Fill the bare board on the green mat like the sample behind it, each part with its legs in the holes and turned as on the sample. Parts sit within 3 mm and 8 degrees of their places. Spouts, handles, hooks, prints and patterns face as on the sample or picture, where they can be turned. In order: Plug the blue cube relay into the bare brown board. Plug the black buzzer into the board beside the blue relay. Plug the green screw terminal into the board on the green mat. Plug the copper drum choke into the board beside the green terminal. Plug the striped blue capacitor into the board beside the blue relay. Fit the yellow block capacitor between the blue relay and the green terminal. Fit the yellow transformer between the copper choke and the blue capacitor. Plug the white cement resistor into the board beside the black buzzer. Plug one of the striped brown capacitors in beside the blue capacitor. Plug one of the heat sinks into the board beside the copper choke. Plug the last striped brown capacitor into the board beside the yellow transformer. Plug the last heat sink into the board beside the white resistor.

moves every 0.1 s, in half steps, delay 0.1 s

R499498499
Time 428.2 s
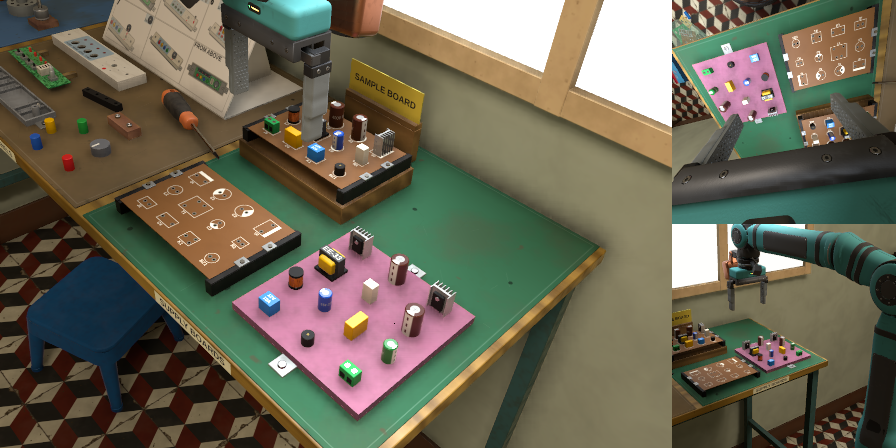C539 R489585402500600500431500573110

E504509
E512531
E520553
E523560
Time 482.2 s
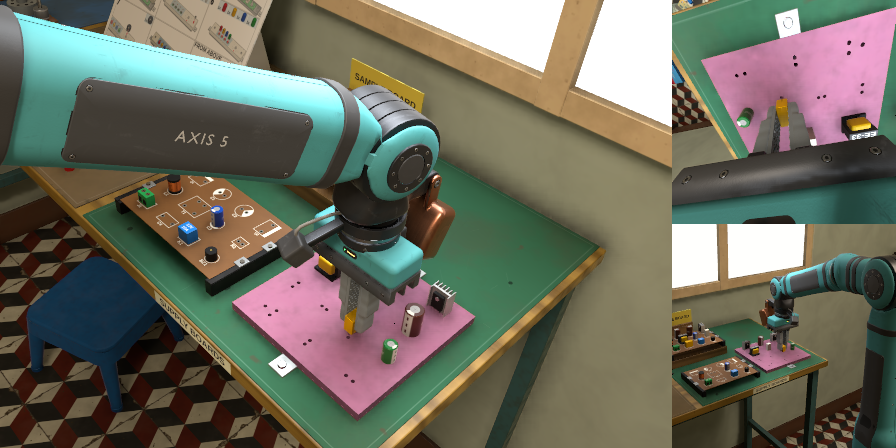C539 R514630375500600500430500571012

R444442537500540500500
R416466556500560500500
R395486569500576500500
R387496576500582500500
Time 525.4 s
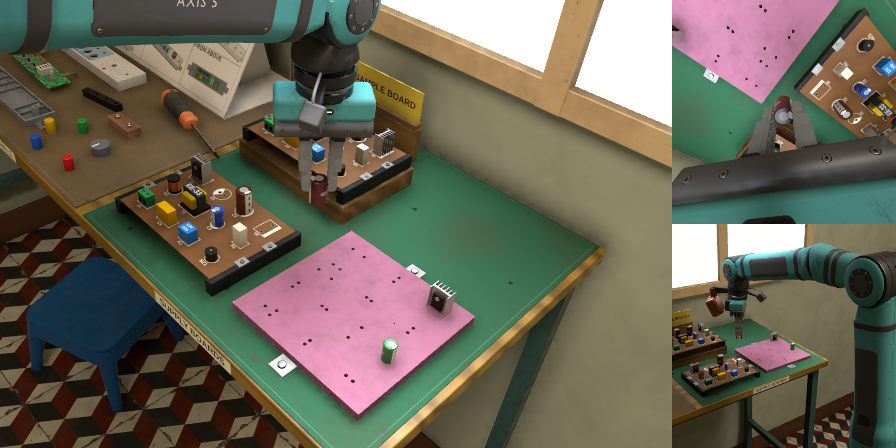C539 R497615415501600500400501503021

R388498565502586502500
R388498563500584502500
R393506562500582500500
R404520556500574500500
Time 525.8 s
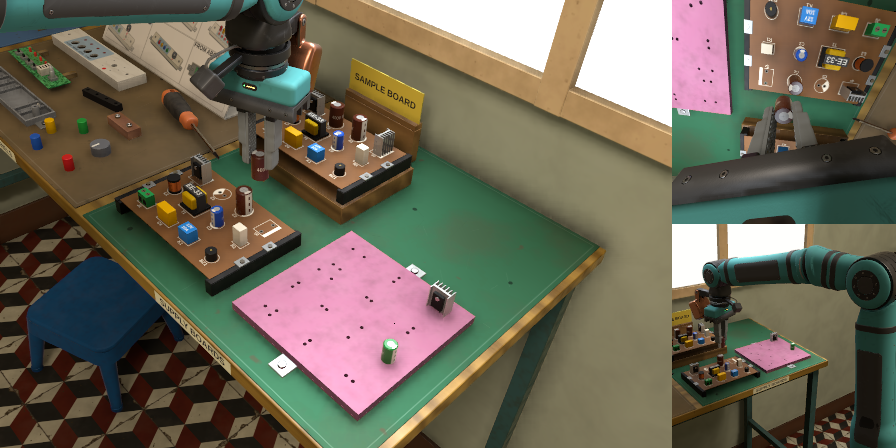C539 R479616427500600499413500550021

R431542540500556500500
R458560524501534502500
R481558509
R493542501
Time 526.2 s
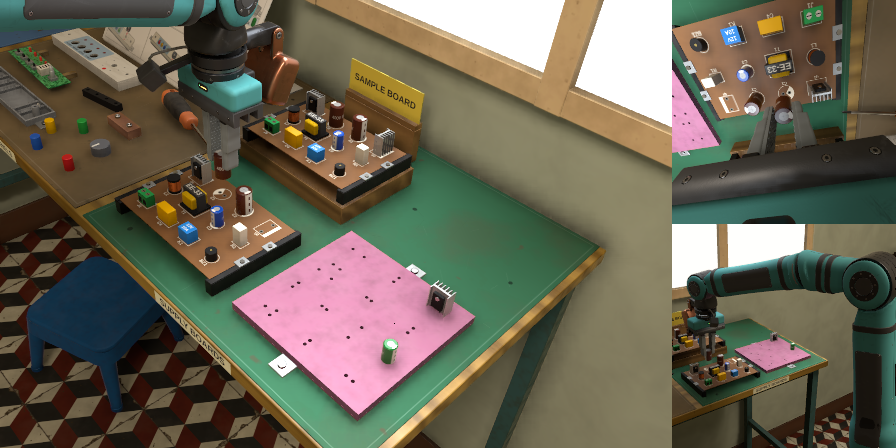C539 R469624432500600499429500570021

R497520497
hold
hold
hold
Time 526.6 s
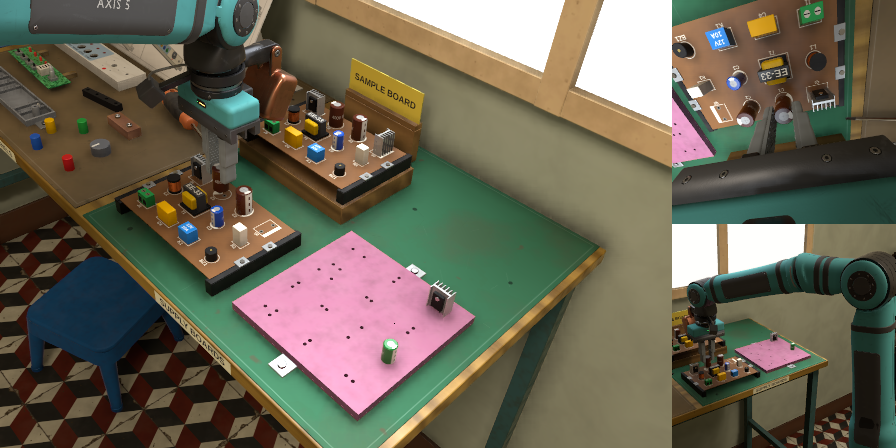C539 R469627432500600500429500570021

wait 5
R501498499
R501500499
R501504499
R500508497
R500510497
R500510497
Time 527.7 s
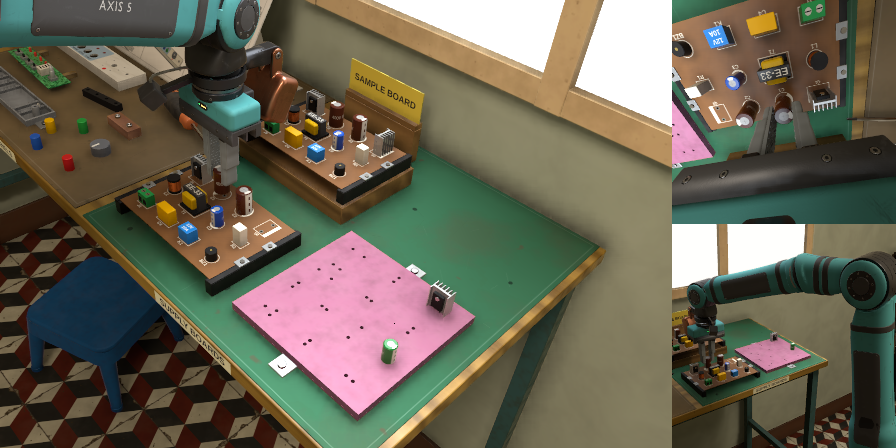C539 R469629432500600500429500570021

R500508497
hold
hold
hold
R500498497500500500512
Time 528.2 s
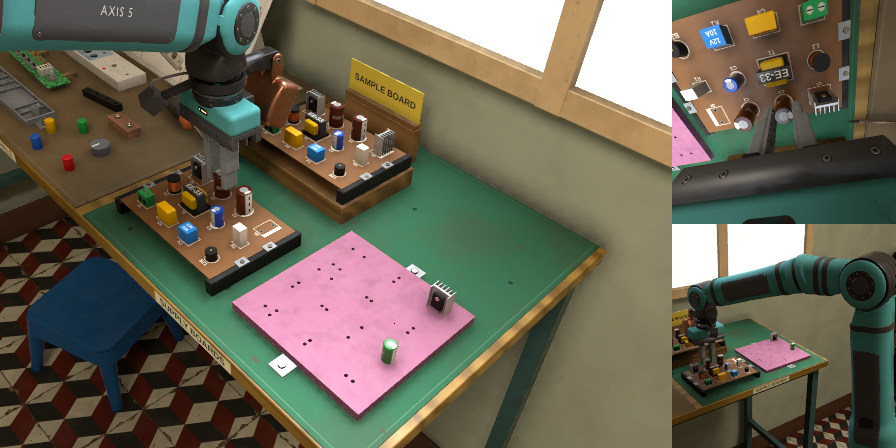C539 R469630432500600500429500570021

hold
hold
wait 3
R499484499
R500468497
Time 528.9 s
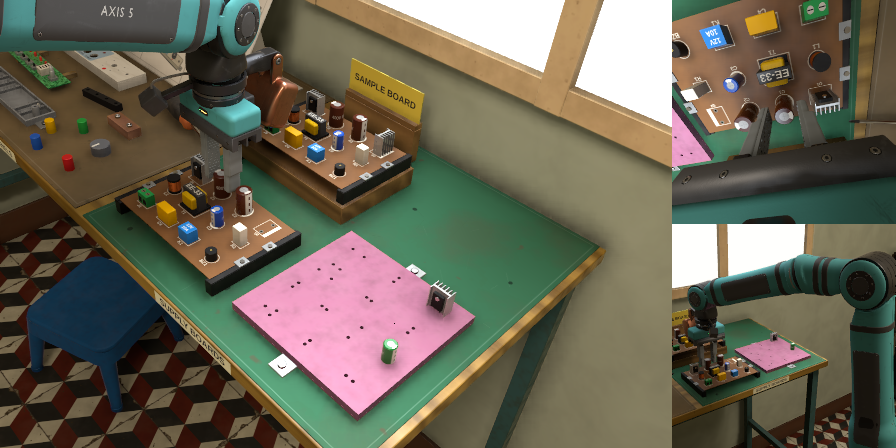C539 R469630432500600500429500570033

R500456497
R507456493
R530468479
R557482461500500500506
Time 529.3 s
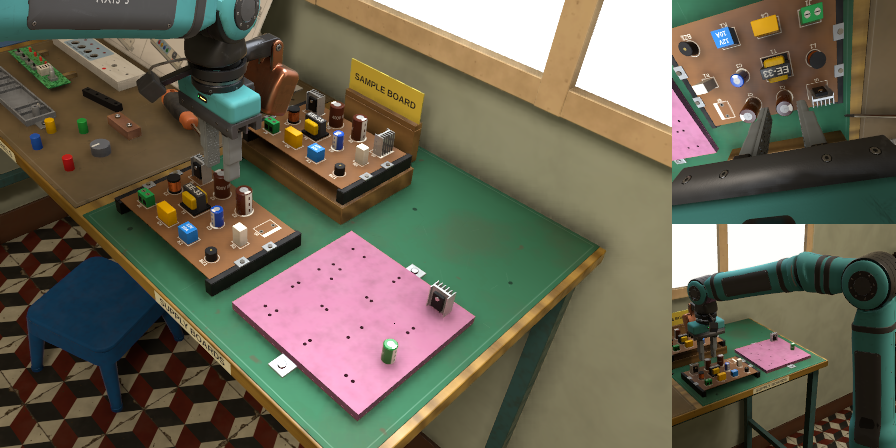C539 R470624432500600500429500570033

R584494442
R601498431
R611498424
R615498423
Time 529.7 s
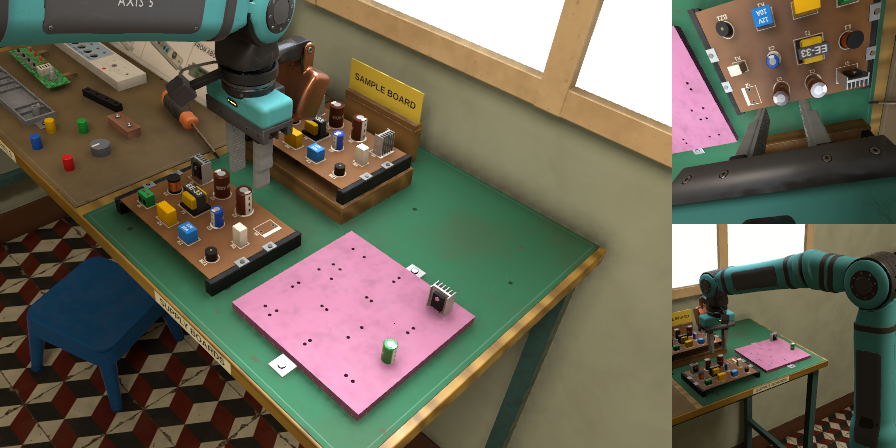C539 R484623423499600500429499570039

R615498423
R615498423
R615498423
R615496423
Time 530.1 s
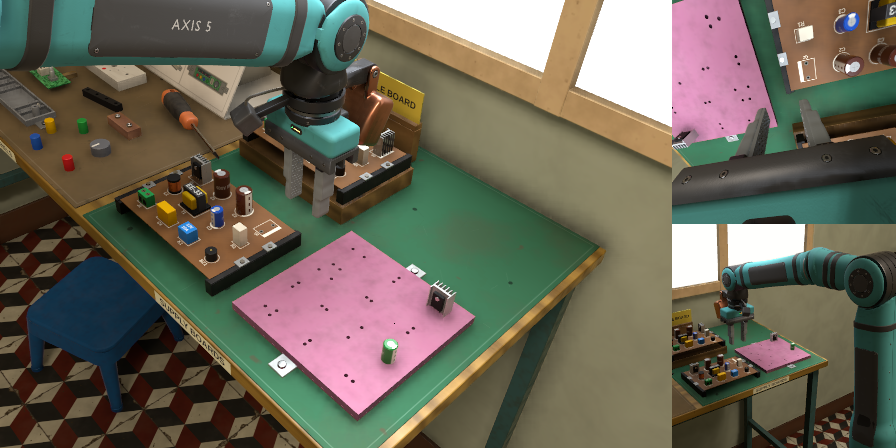C539 R504623410499600500429499571039

R615498423
R615498423
R615498423
R611500424
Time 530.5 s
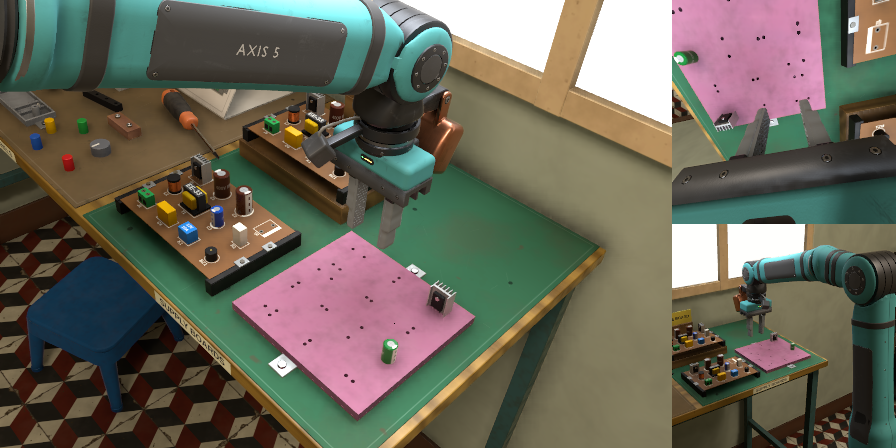C539 R523623397499600500429499571039

R594512435
R572522451
R544526470
R520522486
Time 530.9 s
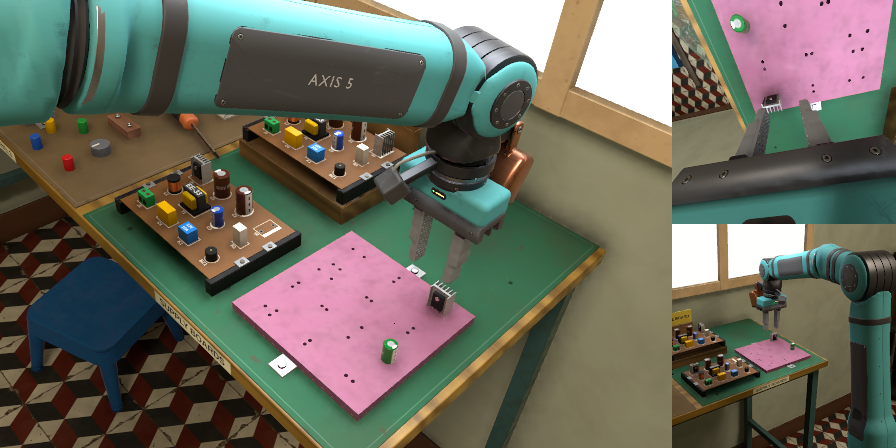C539 R539625387499600500429499570039

R504512496
R499504499
hold
hold
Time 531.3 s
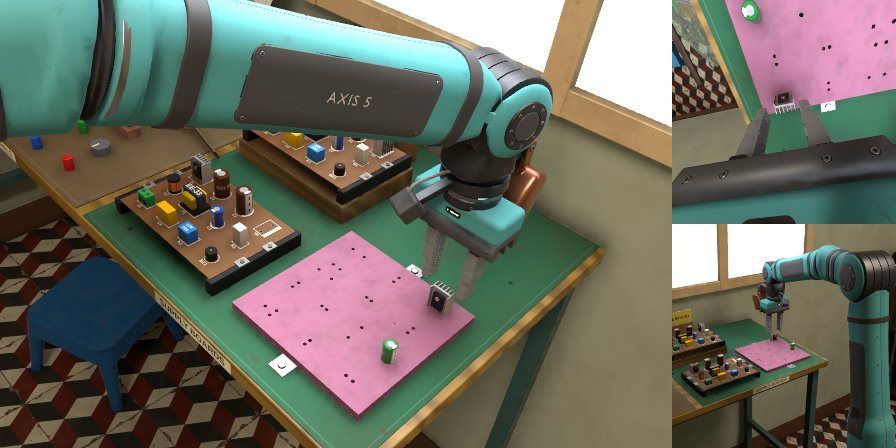C539 R540627385499600500429500570039

hold
hold
hold
R497498500
R496498501
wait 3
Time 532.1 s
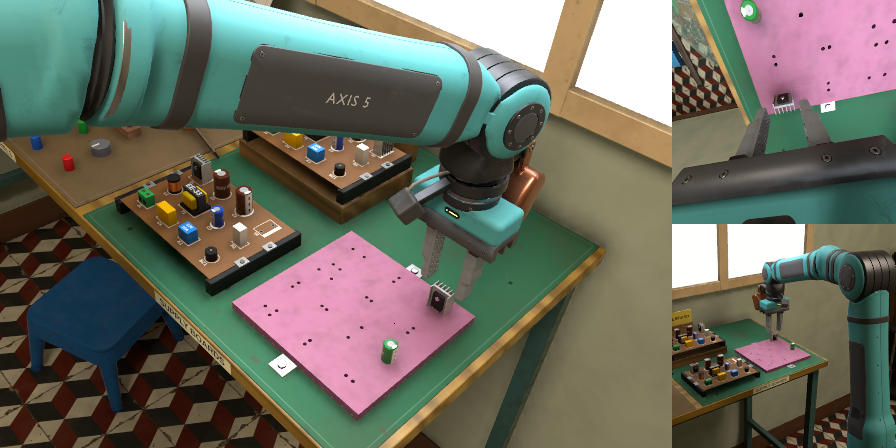C539 R540628386499600500429500570039

R497508500
R494520500
R494526500
R497524500
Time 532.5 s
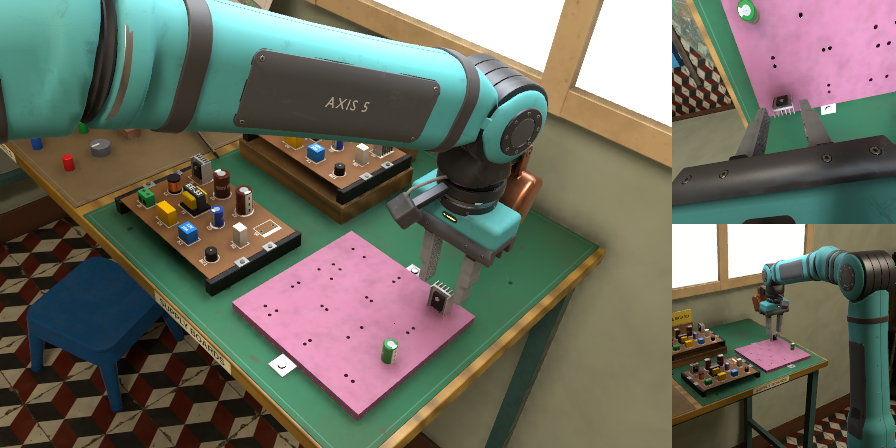C539 R540631386499600500429500570039

R497516500
R499510499
hold
hold
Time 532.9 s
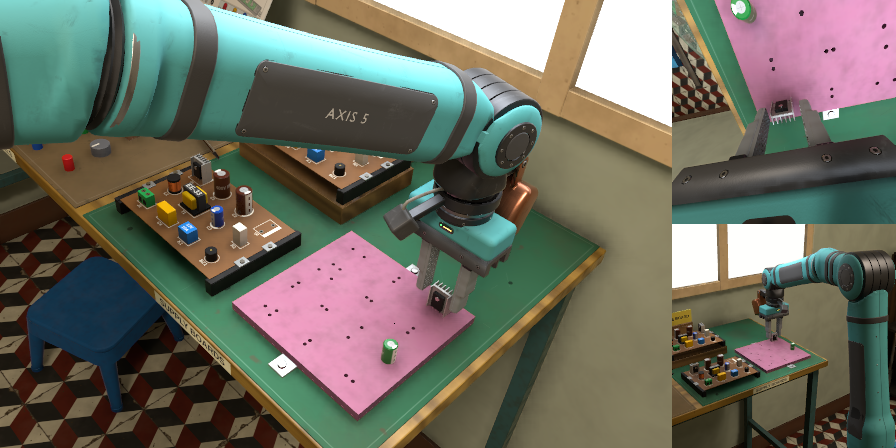C539 R540633386499600500429500570039

R497498500501500499461
hold
hold
hold
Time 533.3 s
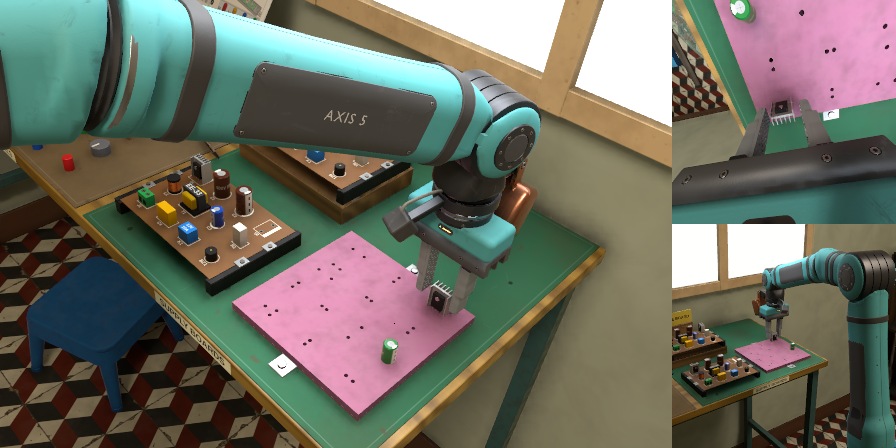C539 R540633386500600500429500570039

hold
hold
hold
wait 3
R500482500
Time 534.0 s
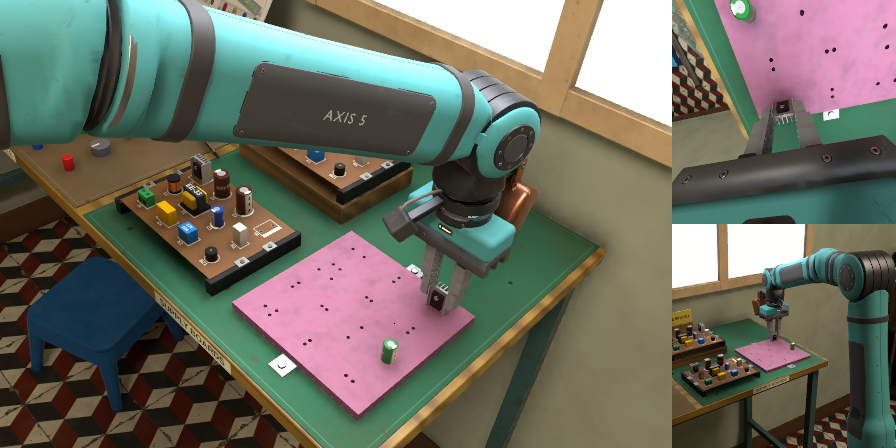C539 R540633386500600500429500570026

R497466500500502500500
R486454506500510500500
R470454513500522500500
R441466532500548500500
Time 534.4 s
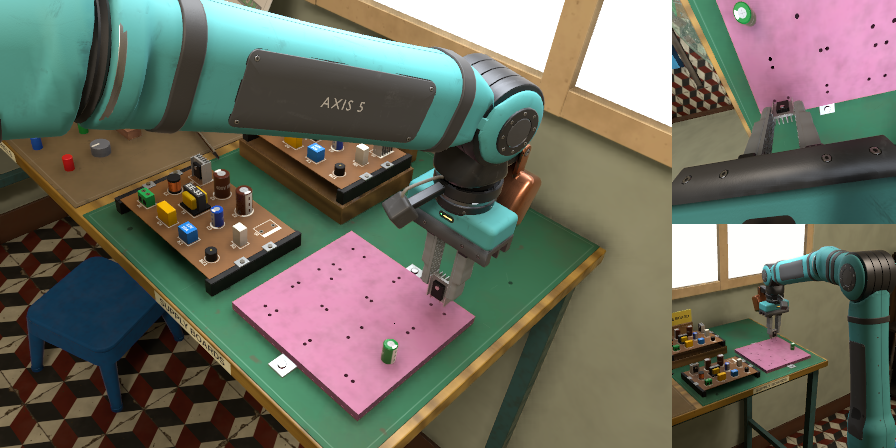C539 R538627387500600500433500574026

R413480548500572500500
R390492559499590502500
R381496564500598500500
R381498563500600500500
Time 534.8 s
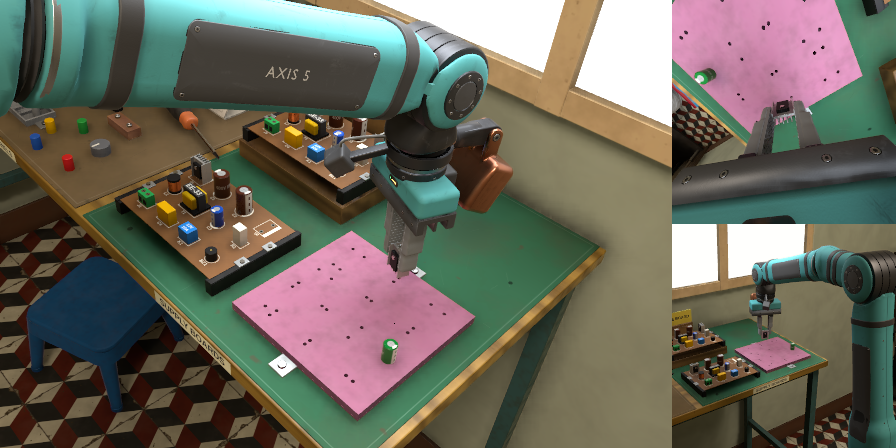C539 R522625396500600500474500596026

R379498563500600500500
R380498563500600502500
R380498564502600502500
R385498561502598502500
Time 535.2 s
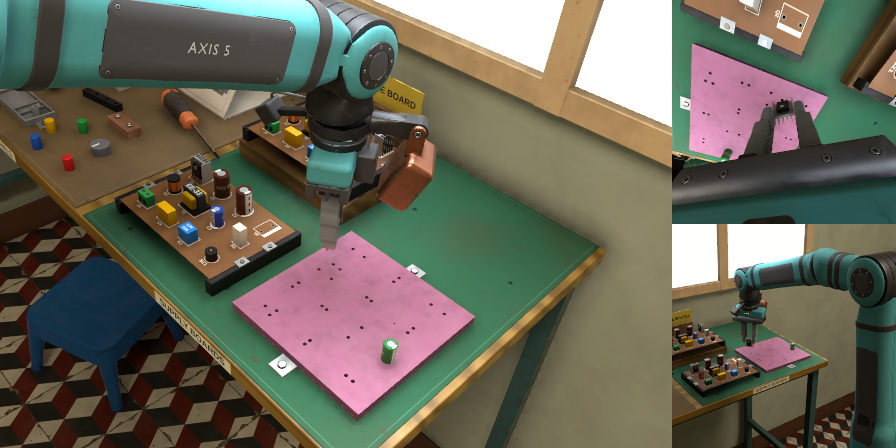C539 R502625407500600500532500595026

R394498555500590500500
R423504539501566502500
R454508525501540502500
R481514511
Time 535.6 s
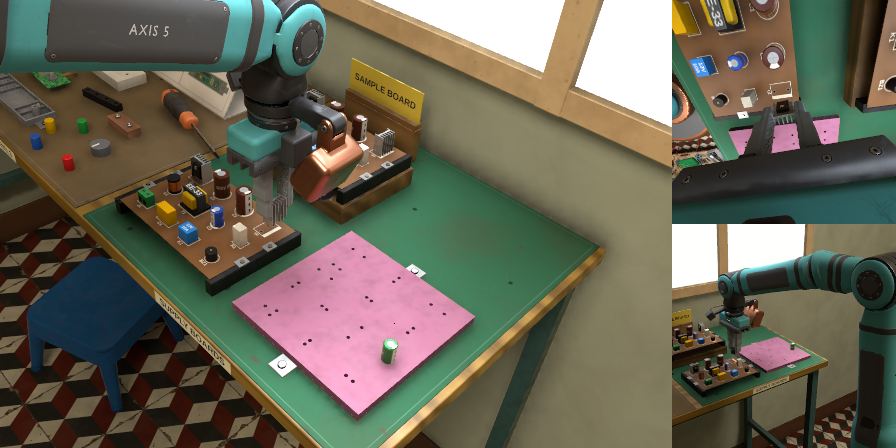C539 R487626414500600500569500573026

R494514503
hold
hold
hold
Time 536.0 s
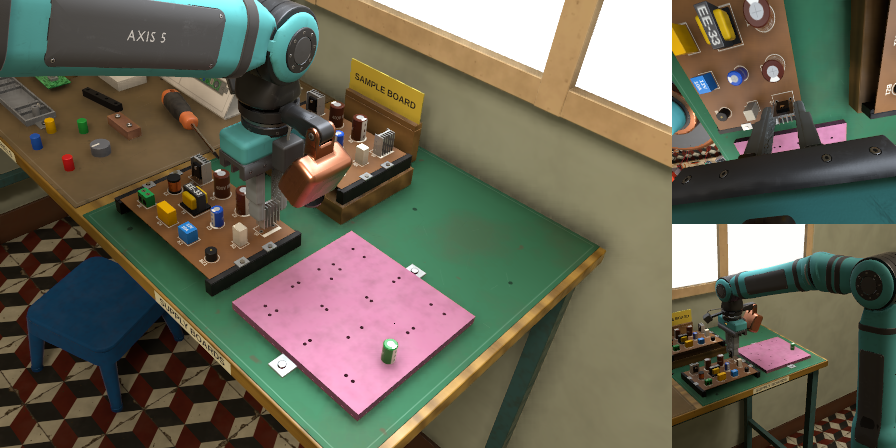C539 R486628415500600500570500571026

R499498499
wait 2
R500500497
R500502497
R500504497
R499506499
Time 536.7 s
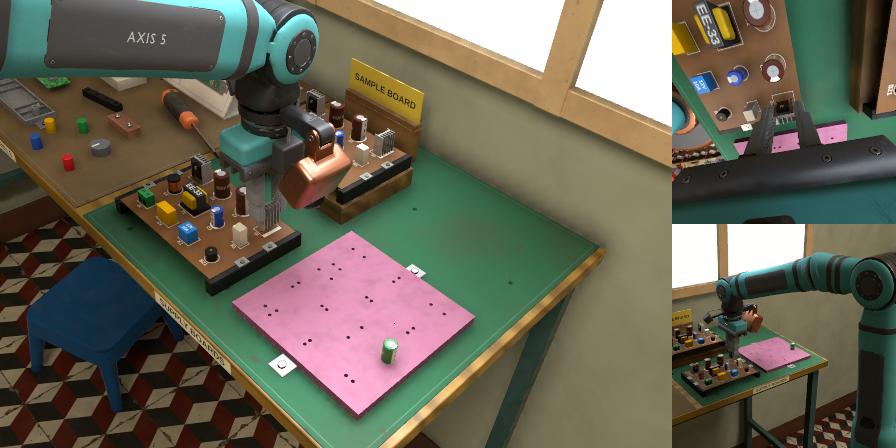C539 R486629415500600500570500571026

R499508499
R499510499
R499508499
hold
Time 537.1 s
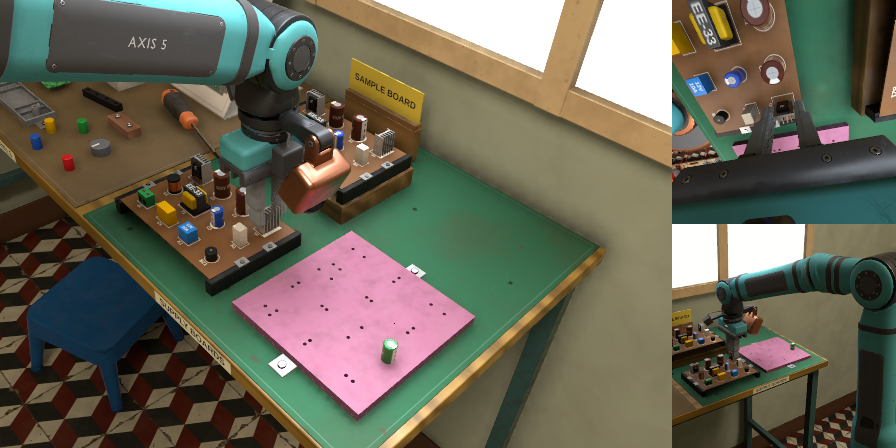C539 R486631415500600500570500571026

hold
R499500499500500500512
hold
hold
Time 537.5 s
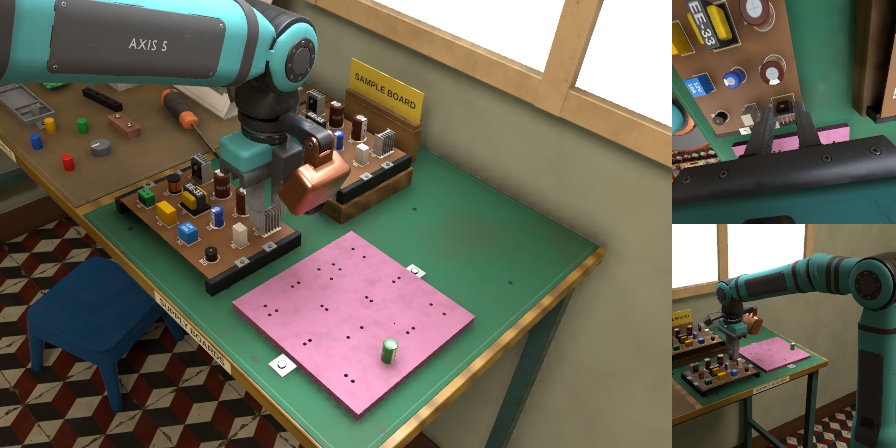C539 R486631415500600500570500571038

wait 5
R503498497
hold
hold
hold
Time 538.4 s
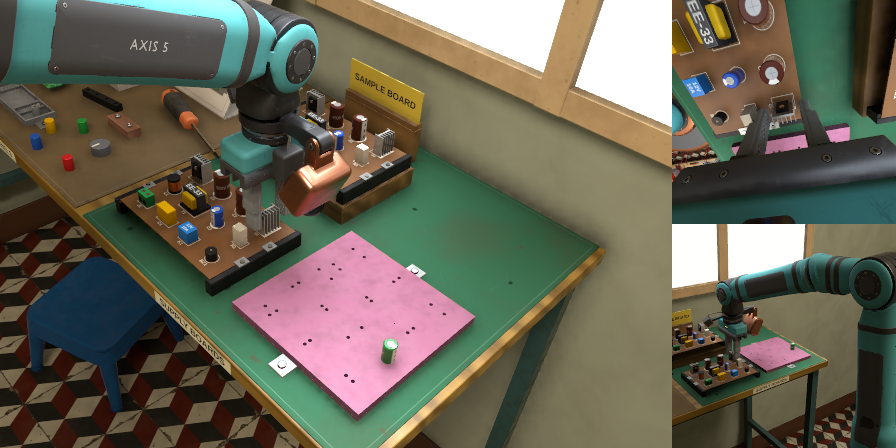C539 R487631415500600500570500571038

hold
R499490499
R499478499
R499454499
R499430499
